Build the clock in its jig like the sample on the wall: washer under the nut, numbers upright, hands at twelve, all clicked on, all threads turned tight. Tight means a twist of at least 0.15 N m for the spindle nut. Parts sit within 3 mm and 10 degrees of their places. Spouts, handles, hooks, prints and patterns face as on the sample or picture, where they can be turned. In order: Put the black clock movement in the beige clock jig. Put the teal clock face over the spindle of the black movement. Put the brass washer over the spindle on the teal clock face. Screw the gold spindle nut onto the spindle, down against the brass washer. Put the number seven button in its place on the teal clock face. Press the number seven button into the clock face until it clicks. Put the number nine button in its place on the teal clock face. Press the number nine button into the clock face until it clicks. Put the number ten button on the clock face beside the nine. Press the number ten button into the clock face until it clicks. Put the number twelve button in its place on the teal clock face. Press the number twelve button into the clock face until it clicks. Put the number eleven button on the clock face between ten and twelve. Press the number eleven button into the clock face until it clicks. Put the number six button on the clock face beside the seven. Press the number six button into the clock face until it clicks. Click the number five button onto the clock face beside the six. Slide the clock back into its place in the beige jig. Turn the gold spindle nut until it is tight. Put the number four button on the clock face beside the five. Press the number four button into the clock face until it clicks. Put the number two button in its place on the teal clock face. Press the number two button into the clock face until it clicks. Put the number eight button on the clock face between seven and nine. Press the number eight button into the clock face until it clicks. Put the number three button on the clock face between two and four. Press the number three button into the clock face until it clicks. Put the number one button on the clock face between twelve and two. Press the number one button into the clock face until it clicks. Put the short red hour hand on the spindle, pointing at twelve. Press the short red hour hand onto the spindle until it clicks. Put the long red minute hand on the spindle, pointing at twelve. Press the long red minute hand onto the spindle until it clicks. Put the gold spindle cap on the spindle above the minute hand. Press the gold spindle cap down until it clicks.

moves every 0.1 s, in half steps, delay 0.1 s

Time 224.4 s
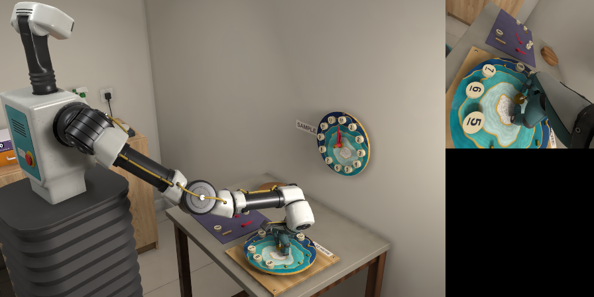C524 R543720540500600500475500597017t517524606i517569608m507543574r490540565l479540558e478646506

Rr500500501l500500501
hold
R494496500
hold
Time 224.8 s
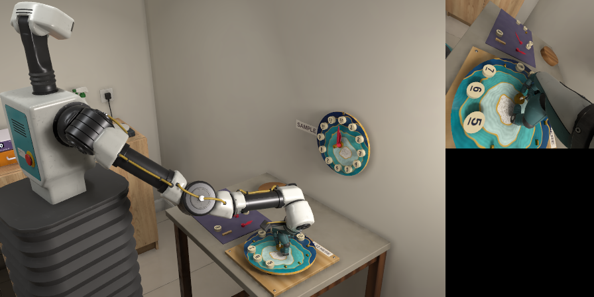C524 R542720540500600500475500597017t517524606i517569608m507543574r490540566l478539559e477646505

hold
R494496498t500505500i500495500
R494498498498502499500
R495498496498522499500
R496496499500544500500t500499500i501495500
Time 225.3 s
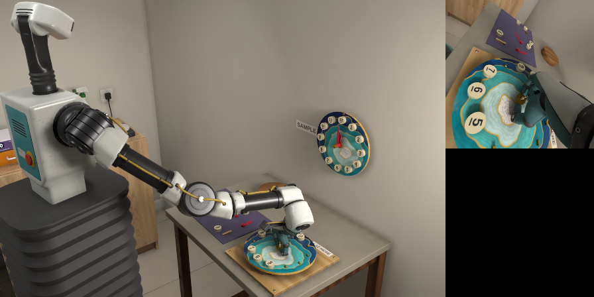C524 R542720540500600500477500597012t517527607i517565608m507543574r490540566l478540559e476648502

R495496496500566500500t500497500i501495500
R497496497500580500500t500501499i500498499
R497498497500584500500t501508497i501493496m500500497r500500497l501500498
R499498498501584498500t501514494i502489493
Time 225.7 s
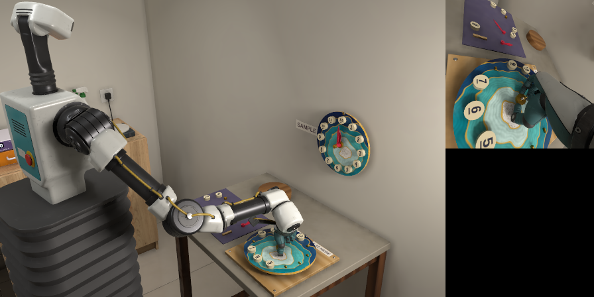C524 R542720540499600499523501597012t517527606i518563608m507543574r490540566l478540559e465656487

R501496498501584498500t501513495i502487493m500500497r500500497l501500497
R501496498501584498500t501514495i502485493m500500497r500500497
R501494496499584498500m500500497r500500497l500500498
R499494496498582499500m500500497r500500497l500500498
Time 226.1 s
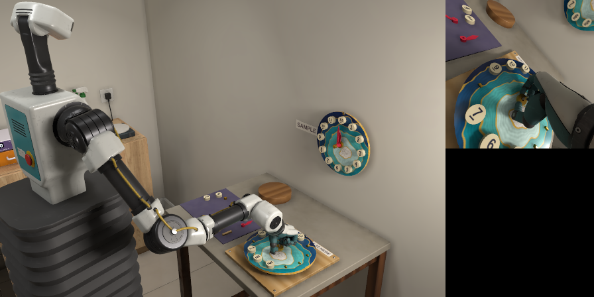C524 R542720540499600501572500569007t518530606i518562607m507544571r490540562l479540556e455663485

R500496494498578499500t501514494i503486493m500500497r500500497l500500498
R500496494498572499500m500500497l500501498
R500496494496570499500m500500497r500501497l500501498
R498496493496568499500
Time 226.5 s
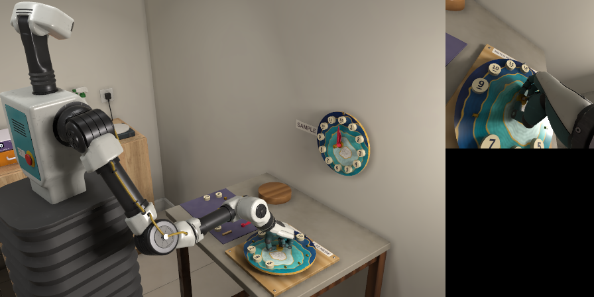C524 R542720540499600501597500524007t519531606i519562607m506545568r490540559l479540554e449668493

R497498495496568499500t500513493m500500497l500501498
R497498495498570499500r500501498
R496498493498570501500
R496498493498562501500m500500498
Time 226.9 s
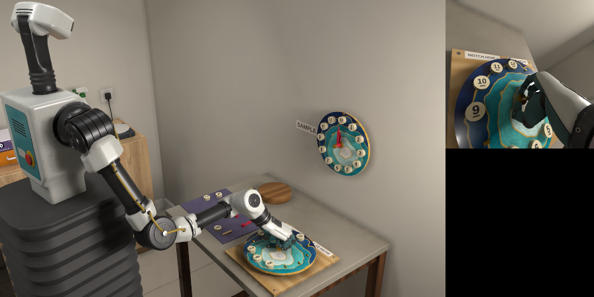C524 R542720540500600502598500478007t518531606i520562608m506545565r490541557l478541552e448670504

R494498492496550501500m500500498r499502499
R494496492496536501500
hold
hold
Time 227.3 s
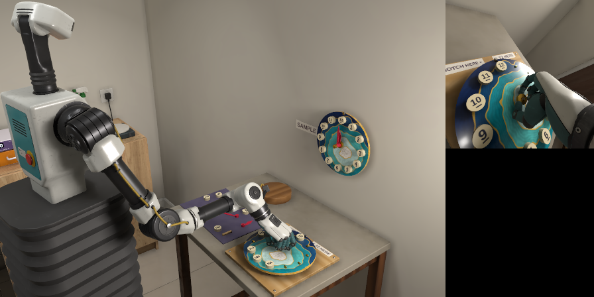C524 R542720540500600501587500450007t517531606i520561608m506546563r490543556l478541551e450669511

hold
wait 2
Rt501507497i500492497
Rt499500500i500499500
Rt500498500i500502500
